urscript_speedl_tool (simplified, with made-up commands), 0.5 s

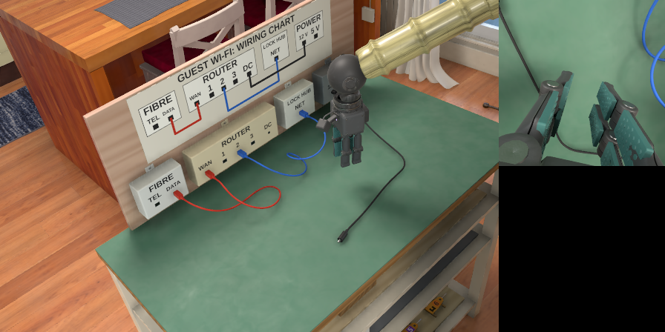R 128 862 1025, -2 100 2, -28 -2 96, 32. Camera 970, -9 64 76, 99 13 0

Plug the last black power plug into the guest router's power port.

speedl(in_tool([0.117, -0.230, 0.035, 0.01, -0.01, -0.96]), a=5)
rq_move(181)
